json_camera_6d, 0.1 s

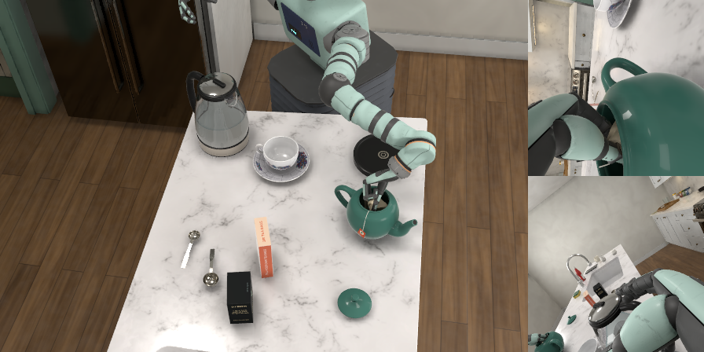R -181 -498 2063, 80 53 -28, -60 65 -47, 81, tips 13 -10 103, 18 89 104, 3 90 105. L 288 80 1824, -10 96 26, 97 15 -19, 0, tips 7 -35 105, 15 -44 106, 5 -38 53. Camera 1540, -5 -65 -75
{"right": {"position": [-0.181, -0.498, 2.063], "rotation": [0.064, -0.542, -0.838, -0.603, 0.648, -0.465], "gripper": 0.081, "thumb": [0.013, -0.010, 0.103], "index": [0.018, 0.089, 0.104], "middle": [0.003, 0.090, 0.105]}, "left": {"position": [0.288, 0.080, 1.824], "rotation": [0.223, -0.232, 0.947, 0.970, 0.151, -0.192], "gripper": 0.000, "thumb": [0.007, -0.035, 0.105], "index": [0.015, -0.044, 0.106], "middle": [0.005, -0.038, 0.053]}}

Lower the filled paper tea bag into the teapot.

{"right": {"position": [-0.181, -0.498, 2.063], "rotation": [0.063, -0.542, -0.838, -0.603, 0.648, -0.465], "gripper": 0.081, "thumb": [0.013, -0.010, 0.103], "index": [0.018, 0.089, 0.104], "middle": [0.003, 0.090, 0.105]}, "left": {"position": [0.288, 0.080, 1.824], "rotation": [0.223, -0.232, 0.947, 0.970, 0.151, -0.192], "gripper": 0.000, "thumb": [0.013, -0.048, 0.102], "index": [0.016, -0.033, 0.102], "middle": [0.005, -0.038, 0.052]}}
